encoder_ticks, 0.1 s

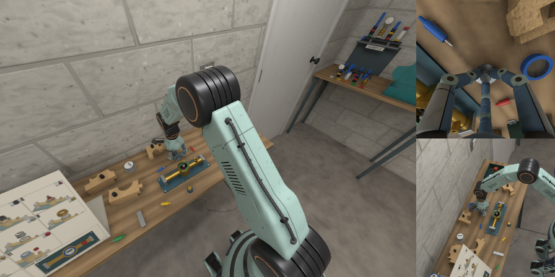R joints -2 35 93 -1 43 63, 525 18 18, 1 0 -100, 49 -87 1, 19, tips 0 -18 147, 15 9 147, -14 8 147. Torso joints 266. Base. Camera 38 164 655, 56 -40 -73, -58 -81 0
2025,2450,3104,2040,2538,2764,19,0,-18,147,15,9,147,-14,8,147,266,0,0,2048

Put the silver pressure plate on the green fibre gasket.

2025,2447,3104,2040,2541,2764,2,0,-12,144,7,5,143,-9,5,143,266,0,0,2048
